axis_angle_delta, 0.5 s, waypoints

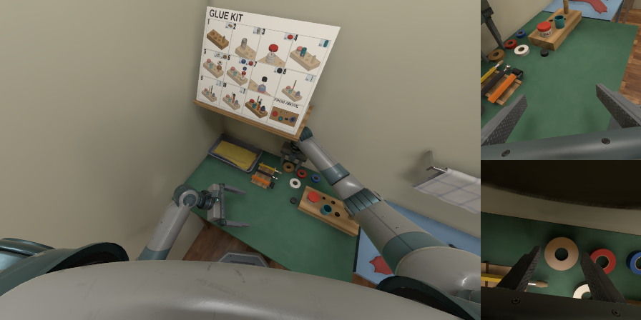R 663 -215 32, 9 -4 -99, -39 -92 0, 74. L 364 14 119, 15 -75 -65, -98 -19 0, 127. Base. Head 6 54. Camera 127 7 799, 58 6 -81, 10 -100 0

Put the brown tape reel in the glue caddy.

right position: 0.1 -0.1 -1.8
left position: 0.0 0.0 0.0
base: 0.0 0.0 0.0
